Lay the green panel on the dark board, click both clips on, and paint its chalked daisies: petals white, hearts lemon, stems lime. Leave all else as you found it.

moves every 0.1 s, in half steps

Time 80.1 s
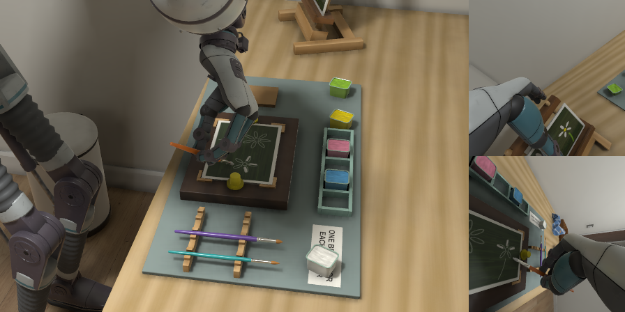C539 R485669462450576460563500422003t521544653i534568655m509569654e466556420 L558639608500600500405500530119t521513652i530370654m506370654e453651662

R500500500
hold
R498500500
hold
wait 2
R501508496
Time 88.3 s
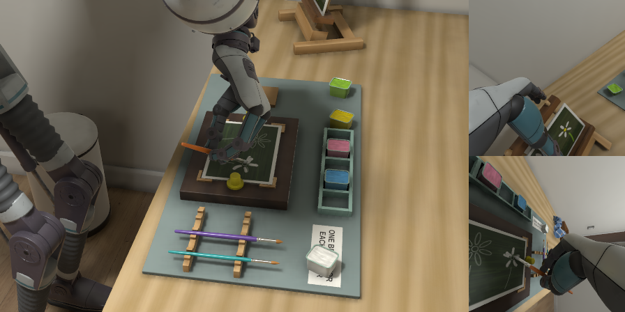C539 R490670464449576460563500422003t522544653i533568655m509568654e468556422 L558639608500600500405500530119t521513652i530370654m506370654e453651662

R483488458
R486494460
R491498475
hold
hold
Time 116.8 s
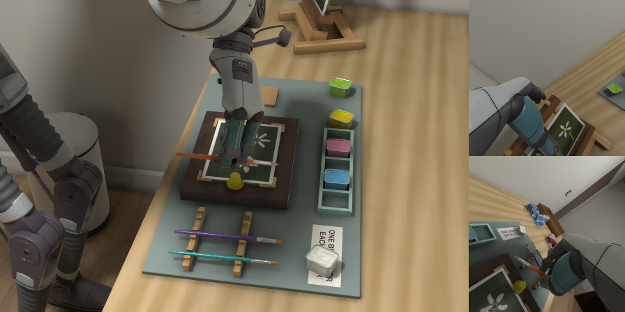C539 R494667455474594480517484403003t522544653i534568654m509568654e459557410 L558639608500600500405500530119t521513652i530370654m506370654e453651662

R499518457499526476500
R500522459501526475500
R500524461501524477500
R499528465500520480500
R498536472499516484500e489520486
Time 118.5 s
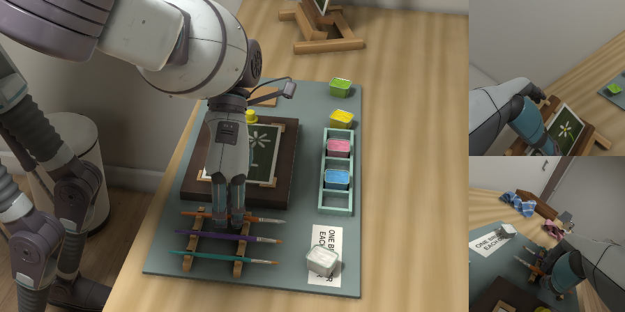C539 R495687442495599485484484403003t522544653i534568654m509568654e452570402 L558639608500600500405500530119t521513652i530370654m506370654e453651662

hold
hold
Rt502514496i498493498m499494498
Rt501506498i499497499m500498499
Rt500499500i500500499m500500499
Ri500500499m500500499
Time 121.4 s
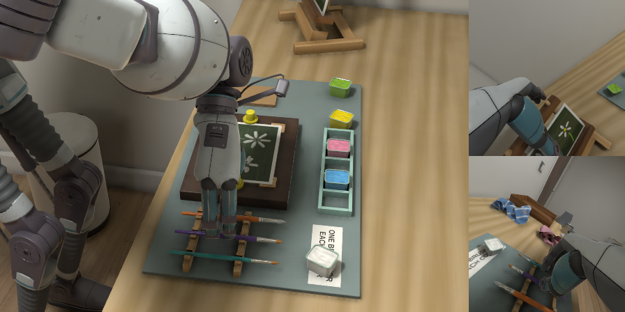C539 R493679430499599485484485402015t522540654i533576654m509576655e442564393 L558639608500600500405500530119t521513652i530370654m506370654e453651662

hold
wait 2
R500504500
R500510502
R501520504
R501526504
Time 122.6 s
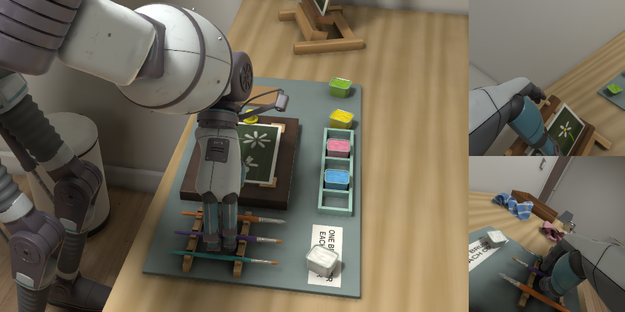C539 R493687431499599485484485402015t522540654i533576654m509576655e444569395 L558639608500600500405500530119t521513652i530370654m506370654e453651662

hold
hold
Rt500504500i500497500m500496500
Rt500506500i500496500m500495500
Ri500495500m500495500
Rt500500499i500495500m500494500
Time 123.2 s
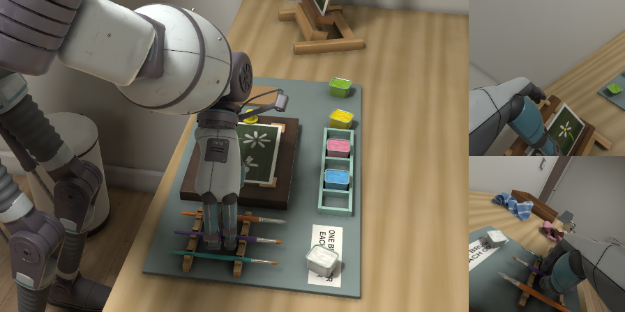C539 R493687431499599485484485402008t522543654i534572655m509571655e444569395 L558639608500600500405500530119t521513652i530370654m506370654e453651662

Ri500495500m500495500
Ri500495500m500499499
Rt500501500m500498499
Rt500508498i499498499m499497498
Rt501514496i499496497m499493497
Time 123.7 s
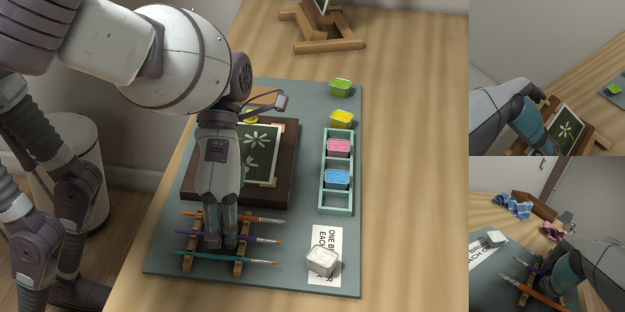C539 R493687431499599485484485402005t522542653i534568655m509568654e444569395 L558639608500600500405500530119t521513652i530370654m506370654e453651662

Rt501518495i498494497m499492497
hold
Rm499492496
Ri499493497
hold
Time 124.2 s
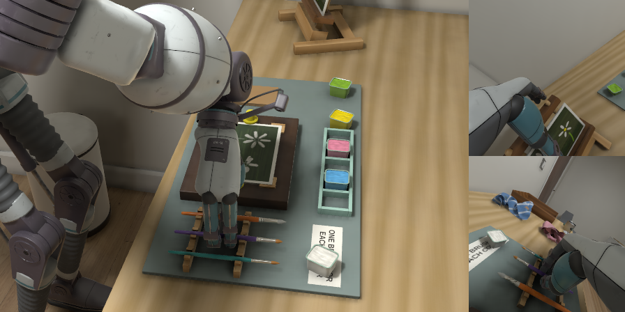C539 R493687431499599485484485402003t521544653i533568654m509568654e444569395 L558639608500600500405500530119t521513652i530370654m506370654e453651662

hold
hold
R500500500
R500496500
R500490500
R500480500e500484502
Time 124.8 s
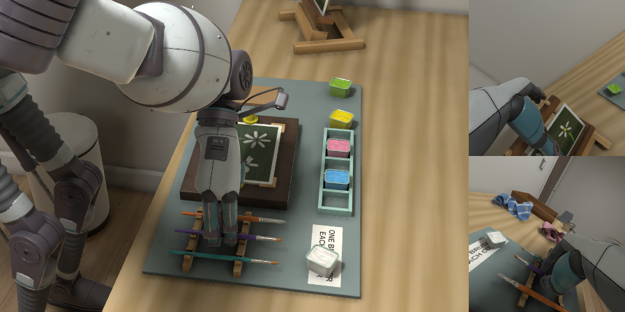C539 R493685431499599485484485402003t521544653i534568654m508567654e444569395 L558639608500600500405500530119t521513652i530370654m506370654e453651662

R500470502500498500500
R506460507498496502500
R508456511500494508500
R516452519499488515500
R522454528500482518500
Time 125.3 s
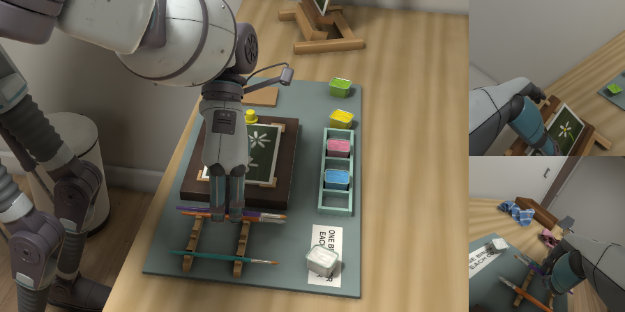C539 R495674434494599484492483402003t521544653i534568654m508567654e444561396 L558639608500600500405500530119t521513652i530370654m506370654e453651662

R529460541499478523500
R535464550499476525500
R543470559499476525500
R548474566499474525500
R551480571499474527500e562484571
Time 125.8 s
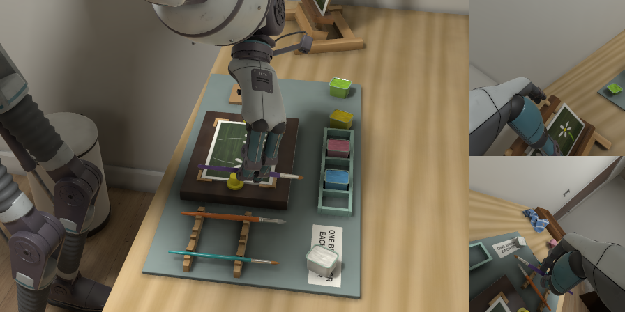C539 R505666449476595479519484403003t521544653i534568654m508567654e456555408 L558639608500600500405500530119t521513652i530370654m506370654e453651662

R552486575499476527500e560486573
R553486577501476524500
R553488577501474524500
R553486577499474525500
R553488577499474523500
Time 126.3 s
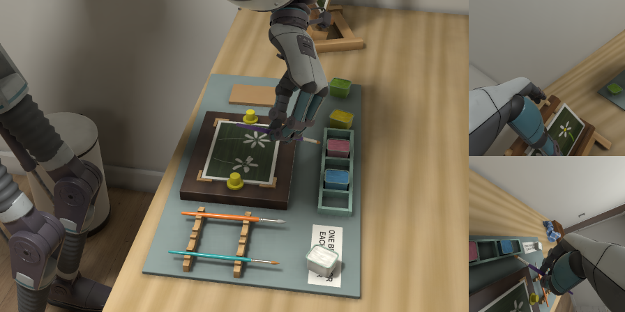C539 R518662469459587471544490411003t521544653i534568654m508567654e472554429 L558639608500600500405500530119t521513652i530370654m506370654e453651662

R553488577500476522500
R553490579500478520500
R553496579499482516500
R551502579501484514500
R548508574500488512500
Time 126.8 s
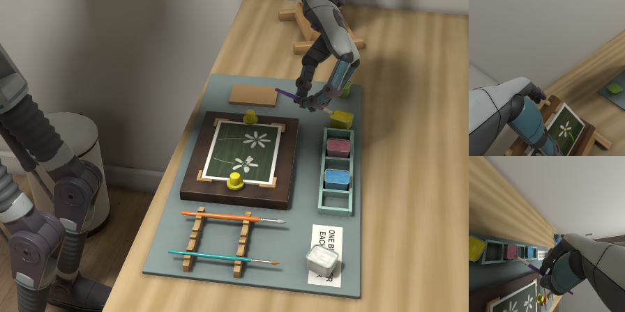C539 R532660490450579463560500420003t521544653i534568654m508567654e482557451 L558639608500600500405500530119t521513652i530370654m506370654e453651662

R544512566500490508500
R535518552499494504500
R524520538500496502500e512534536
R515516522e505534513
R506512509e502530500
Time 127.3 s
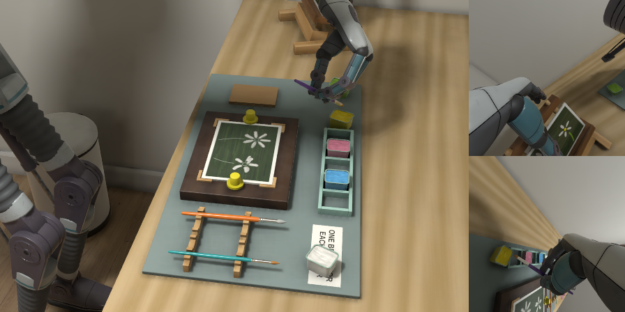C539 R539664501449576461563502422003t521544653i534568654m508567654e486565465 L558639608500600500405500530119t521513652i530370654m506370654e453651662

R502506502e498522492
Re498520488
hold
hold
hold
hold
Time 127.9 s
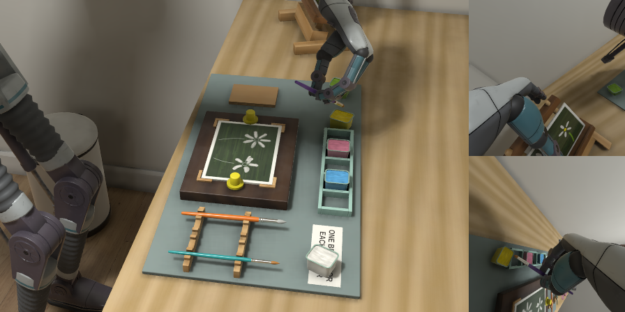C539 R539665501449577461563502422003t521544653i534568654m508567654e486569463 L558639608500600500405500530119t521513652i530370654m506370654e453651662

R500508500
R498514500498500500500
R498524500
R498528500
R498526500e500526498
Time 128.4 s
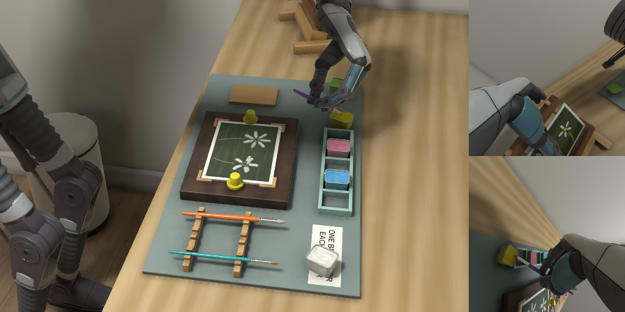C539 R538670501449576460563501422003t521544653i534568654m508567654e486572464 L558639608500600500405500530119t521513652i530370654m506370654e453651662

R498518500e496526491
R498512498
R500506498
hold
hold
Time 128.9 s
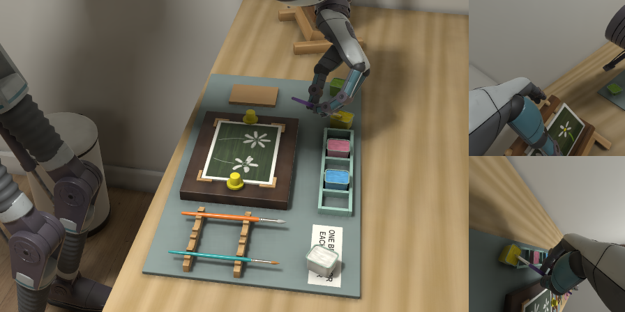C539 R538672501449576460563501422003t521544653i533568654m508568654e486576463 L558639608500600500405500530119t521513652i530370654m506370654e453651662

R496494501
R491488498
R480478490
R466470484
R449468478e489458457
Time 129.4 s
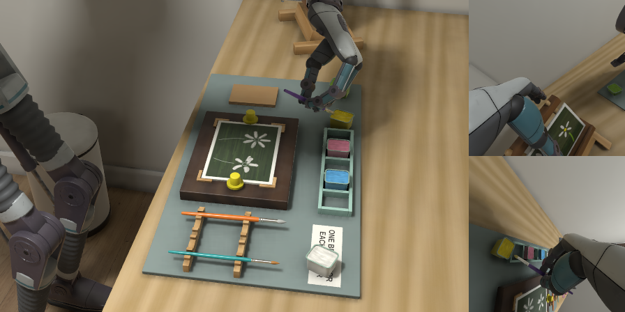C539 R533667499450577460563501422003t521544653i534568654m508567654e485572459 L558639608500600500405500530119t521513652i530370654m506370654e453651662

R433474471e486458450
R419480465e481450449
R410488461e480444453
R406494460e477458450
R406504460e476482444
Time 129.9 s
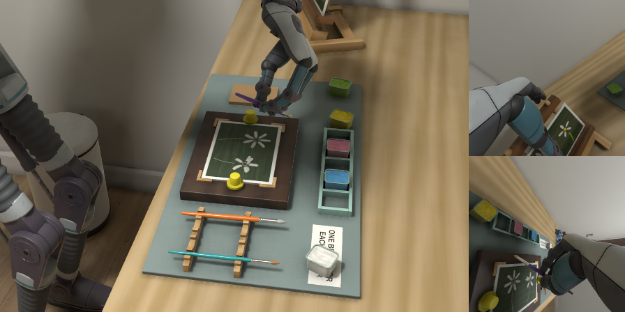C539 R510663489450577460563501423003t521544653i534568654m508567654e480559445 L558639608500600500405500530119t521513652i530370654m506370654e453651662

R419510463
R430520469
R451524479
R467526488t501515495i499494498m500491496
R482522493
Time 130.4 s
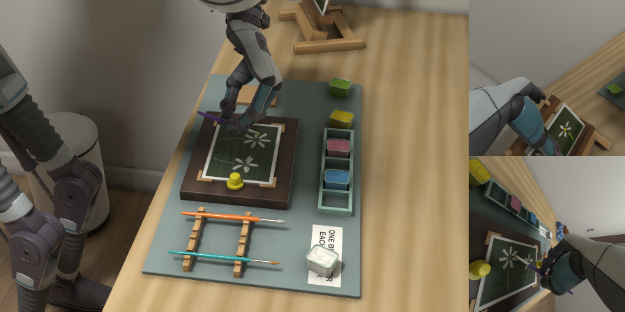C539 R496668483449576460563501422003t521544653i534568654m509567654e476561436 L558639608500600500405500530119t521513652i530370654m506370654e453651662

R491514496
R498506498
hold
R500502500
hold
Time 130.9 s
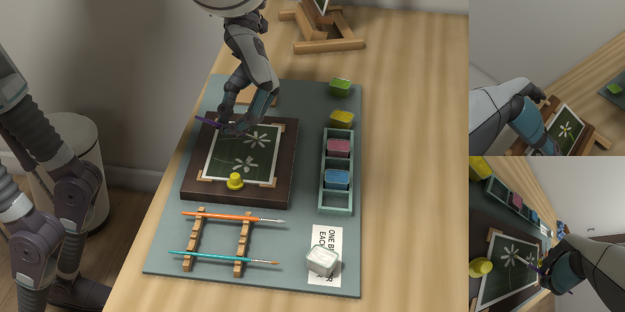C539 R495670482449576460563501422003t522544653i534569654m510568654e476562436 L558639608500600500405500530119t521513652i530370654m506370654e453651662

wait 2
R498502500
R496504501
R496508501
R498510500
R500508500
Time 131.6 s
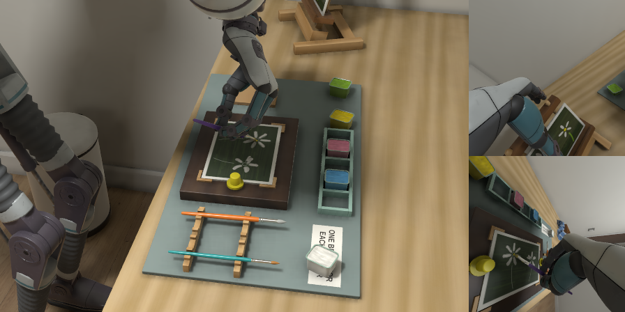C539 R494671482449576460563501422003t522544653i534568654m510568655e476563436 L558639608500600500405500530119t521513652i530370654m506370654e453651662

hold
hold
R500500502
R499500504
R496500503
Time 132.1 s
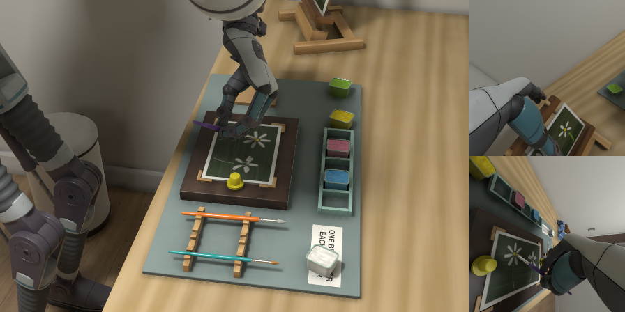C539 R494672483449576460563501422003t522544653i534569654m510568655e477563436 L558639608500600500405500530119t521513652i530370654m506370654e453651662

R496500499
R497500496
R499500496
R501500496
R504500497
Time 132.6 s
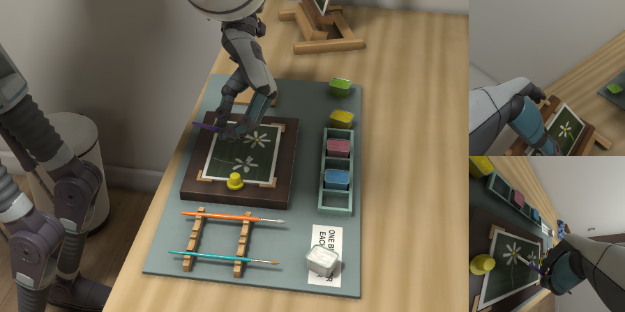C539 R494672482449576460563501422003t522544653i534568654m510568655e476563436 L558639608500600500405500530119t521513652i530370654m506370654e453651662

R504500499m498490495
R504494501
R502486500
R494486479e492474489
R485490456e487452486
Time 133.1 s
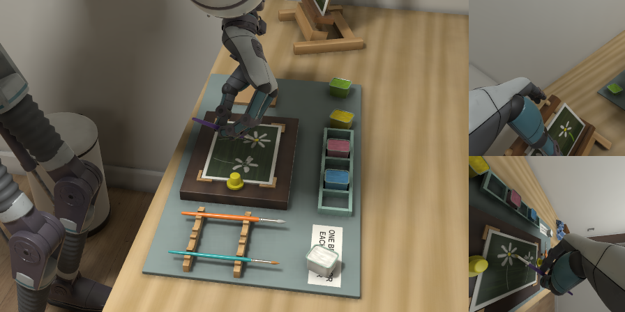C539 R494669479449576460563501422003t522544653i534569654m508567654e476561435 L558639608500600500405500530119t521513652i530370654m506370654e453651662

R480494443e483454479
R478498443
R478504443500500500500
R483502446
R487506468
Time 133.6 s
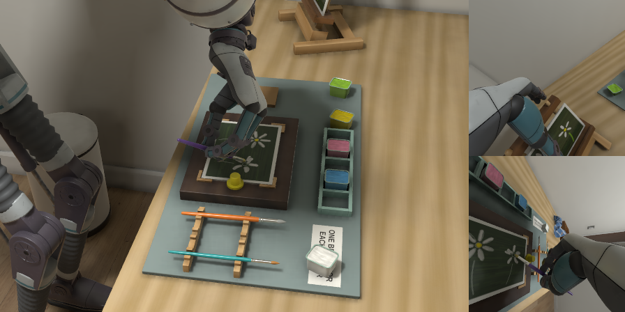C539 R489670464449576460563501422003t522544653i534569654m508567654e470554426 L558639608500600500405500530119t521513652i530370654m506370654e453651662

R496502489
hold
hold
hold
hold
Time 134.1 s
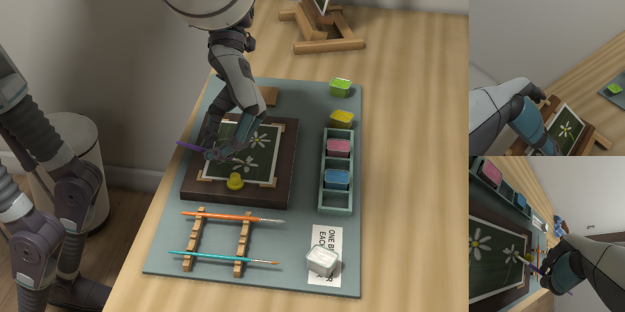C539 R488670464449576460563501422003t522544653i534569654m508567654e469553425 L558639608500600500405500530119t521513652i530370654m506370654e453651662

R500502502
R501504506
R501508506
R500510502
R502506498
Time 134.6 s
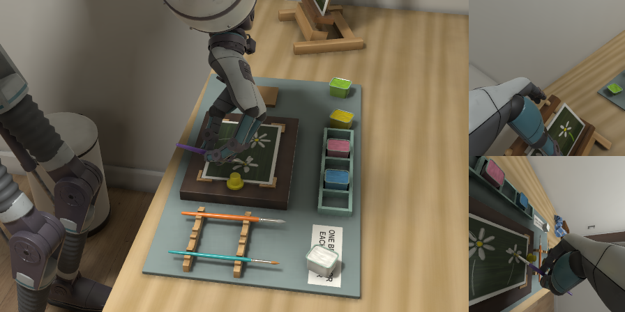C539 R489671465449576460563501422003t522544653i534568654m508567654e470555425 L558639608500600500405500530119t521513652i530370654m506370654e453651662

hold
R502500500
R501500504
R499500504
R496500503
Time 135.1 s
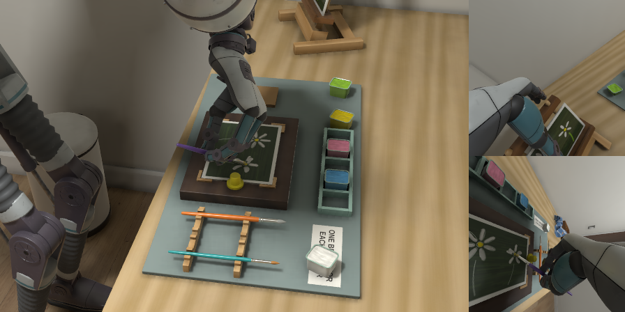C539 R489671465449576460563501422003t522544653i534569654m508567654e470555426 L558639608500600500405500530119t521513652i530370654m506370654e453651662

R494502499
R495502497
R499500494
hold
R504500497
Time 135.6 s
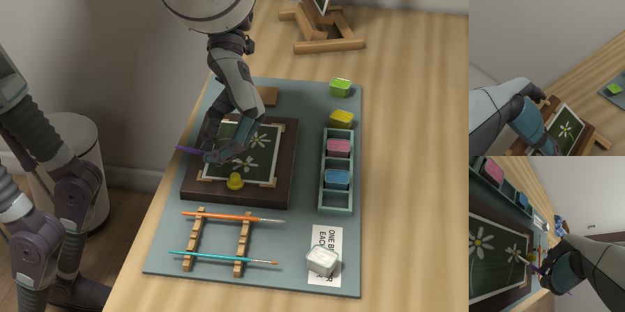C539 R488671464449576460563501422003t522544653i534568654m508567654e469555425 L558639608500600500405500530119t521513652i530370654m506370654e453651662

R506500499
R504492501
R502484498
R491480475
R483480455
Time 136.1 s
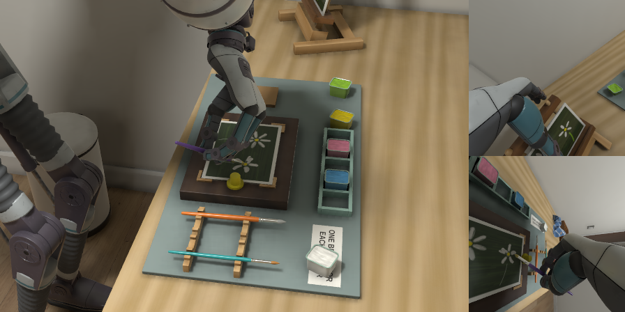C539 R488668461449576460563501422003t522544653i534569654m508567654e468553423 L558639608500600500405500530119t521513652i530370654m506370654e453651662

R484488462
R493496485
R500500500
hold
hold
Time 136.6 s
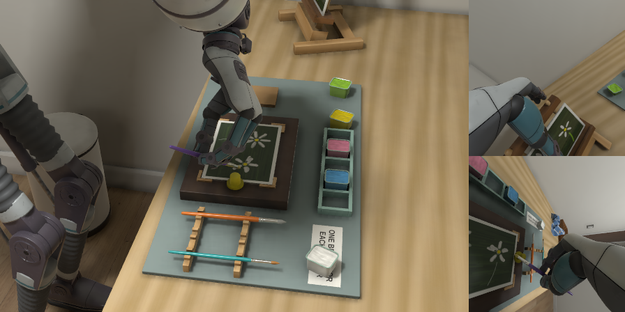C539 R487667458449576460563501422003t522544653i534569654m508567654e465551419 L558639608500600500405500530119t521513652i530370654m506370654e453651662

hold
R499494496499504496500
R500490492501508494500
R503486485502512487500
R504486479501516484500
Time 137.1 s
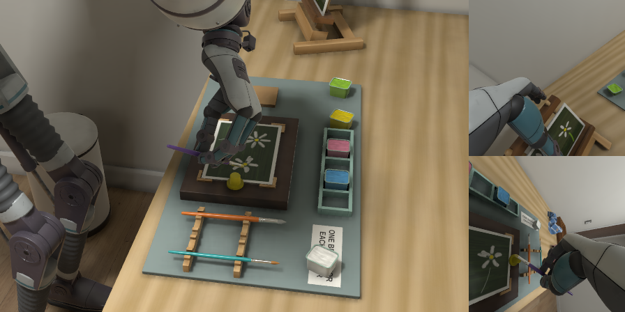C539 R487665456452580464557497418003t522544653i534569654m508567654e463550417 L558639608500600500405500530119t521513652i530370654m506370654e453651662

R504490471501522477500
R505496464501526475500
R506502460501528473500
R506506460501526473500
R507508462501526473500
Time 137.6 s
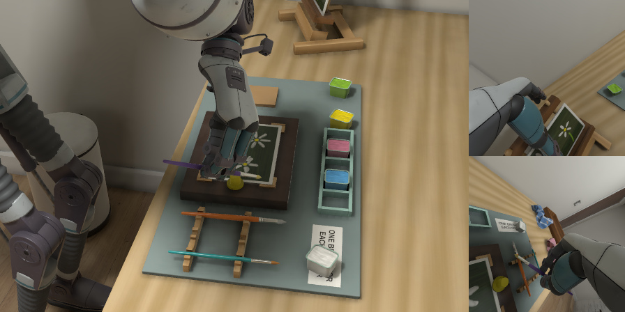C539 R489665447465590475534487407003t522544653i534569654m508567654e455550408 L558639608500600500405500530119t521513652i530370654m506370654e453651662

R507510462501526473500e471506469
R504512460501526473500e472508471
R504516460501526473500
R504522460501528473500
R507524462501526475500
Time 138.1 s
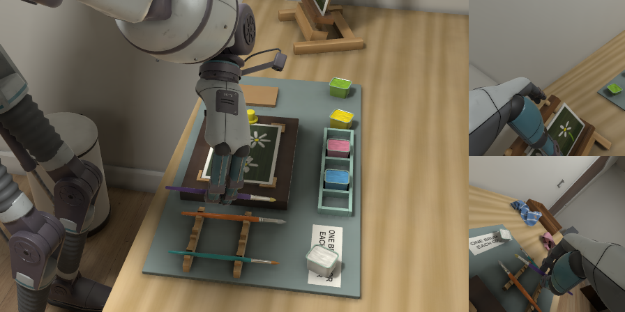C539 R491670437482597483506484402003t522544653i534569654m508567654e447554399 L558639608500600500405500530119t521513652i530370654m506370654e453651662

R505528466501524477500
R505534473500520480500
R502542481499514486500
R502546487500508490500t499515495i498493498m500490495
R501544494501504494500
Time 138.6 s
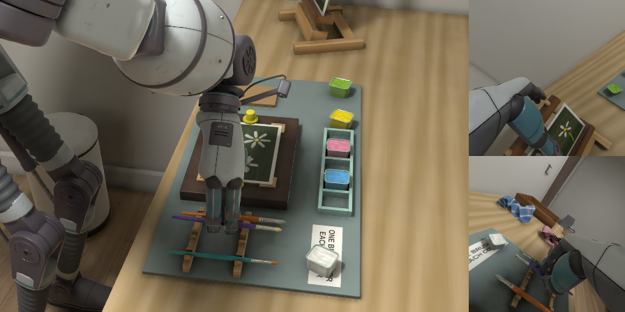C539 R493680431494599485490484402003t521544653i533569655m509567654e444562396 L558639608500600500405500530119t521513652i530370654m506370654e453651662

R502538498
R500530500
R500522500500500500500
R500512500
R500506500
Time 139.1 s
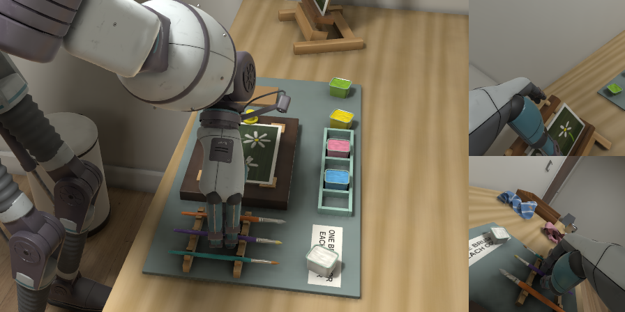C539 R493686431494599485489485402003t521544653i533568655m510567654e446566396 L558639608500600500405500530119t521513652i530370654m506370654e453651662

hold
hold
hold
Rt500508498i499497499m499495498
Rt499500500i500499500m500499500
Rt500499500i500501500m500501500
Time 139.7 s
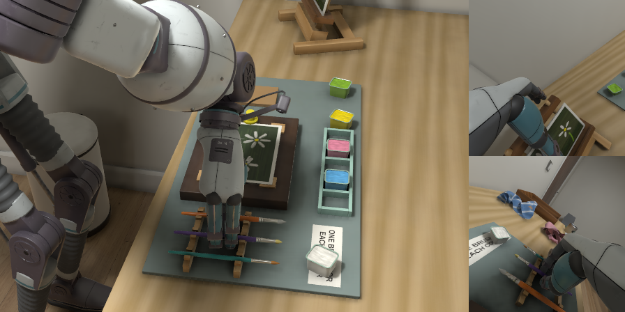C539 R493687431494599485489485402005t521542653i533569655m510567655e446567396 L558639608500600500405500530119t521513652i530370654m506370654e453651662

hold
Rt500500499i500501500m500501500
Rt500499500i500502500m500501500
Rt500496500i500506500m500505500
Rt500495500m500508500
Rt500497500m500506500
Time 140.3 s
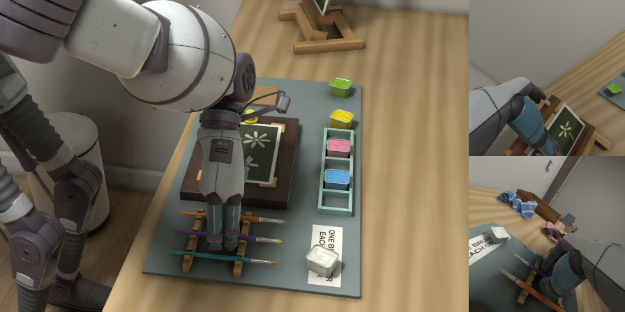C539 R493687431494599485489485402014t521539653i533574655m510573655e446567396 L558639608500600500405500530119t521513652i530370654m506370654e453651662

Rt500501500
Rt500503500
Rm499500500
hold
hold
R500498500
